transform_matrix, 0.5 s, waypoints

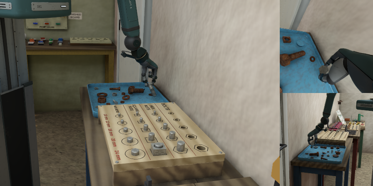R 405 442 87, 8 -6 -100, 52 85 -1, 14, tips 15 26 124, 15 66 125, 7 44 63. Base. Camera 817 -826 486, -32 89 -32, 93 36 5
matrix: -0.849 0.522 0.077 0.405 0.519 0.853 -0.061 0.442 -0.097 -0.012 -0.995 0.087; gripper: 0.014; thumb: 0.015 0.026 0.124; index: 0.015 0.066 0.125; middle: 0.007 0.044 0.063
base: 0.000 0.000 0.000

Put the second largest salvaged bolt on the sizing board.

matrix: -0.897 0.275 0.346 0.419 0.269 0.961 -0.069 0.416 -0.351 0.031 -0.936 0.107; gripper: 0.000; thumb: 0.016 0.039 0.121; index: 0.017 0.053 0.121; middle: 0.007 0.045 0.063
